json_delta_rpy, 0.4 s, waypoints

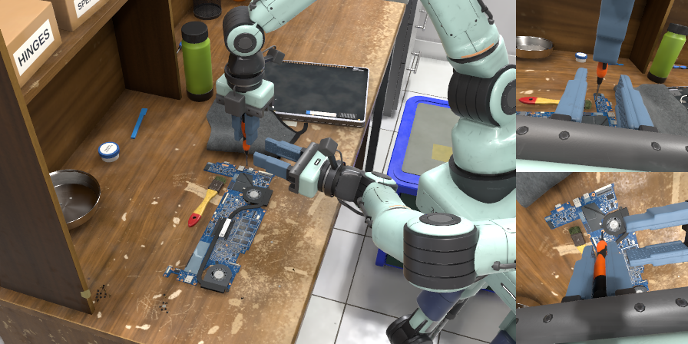R 344 -374 149, 0 0 -100, -57 82 0, 15. L 319 -339 119, 57 -82 0, -82 -57 0, 36. Camera 716 442 925, -31 -64 -70, -90 44 -1

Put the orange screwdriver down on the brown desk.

{"right": {"position": {"x": 0.0, "y": 0.2, "z": 0.0}, "grip": 0.00}, "left": {"position": {"x": 13.0, "y": -20.3, "z": 0.7}}}
